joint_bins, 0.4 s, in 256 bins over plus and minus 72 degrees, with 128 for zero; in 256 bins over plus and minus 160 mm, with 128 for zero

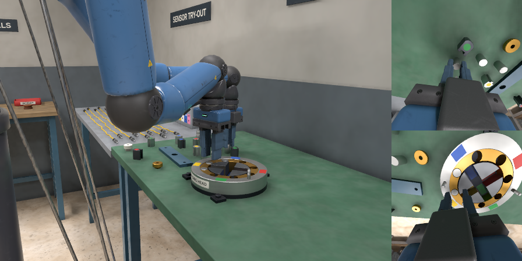R joints -29 3 103 0 -105 18, 405 -35 929, 0 0 -100, 20 -98 0, 29. L joints -11 27 63 0 -90 -75, 586 121 895, 0 0 -100, -100 -8 0, 19. Torso joints 799. Base. Camera -86 -719 1188, 53 82 -23, 84 -54 0

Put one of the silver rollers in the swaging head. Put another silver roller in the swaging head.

151 132 125 128 128 71 97 126 124 142 128 118 130 0 128 128 128 128
